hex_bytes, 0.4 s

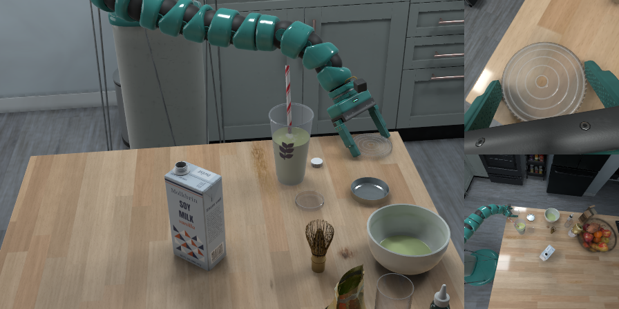R 296 912 1370, 44 74 -50, -75 0 -66, 101. Camera 928, -2 56 83, 100 4 0

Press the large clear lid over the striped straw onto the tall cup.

88E7FE75A7FE7F57FE2BC
